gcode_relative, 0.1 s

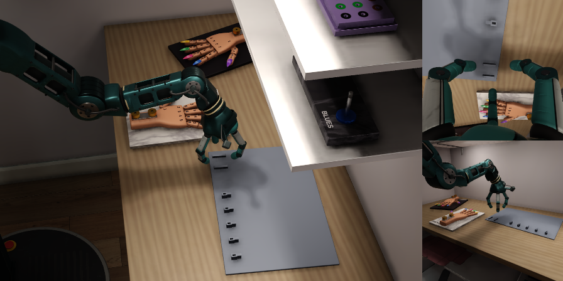R 627 -49 97, 1 0 -100, -88 47 0, 72, tips 0 -43 150, 39 22 151, -39 22 151. Base. Camera 401 -1238 1389, 12 69 -72, 99 -16 0

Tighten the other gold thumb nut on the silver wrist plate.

G91 G1 X-14.9 Y-12.1 Z10.8 A-0.2 B0.0 C-1.8 S79.3
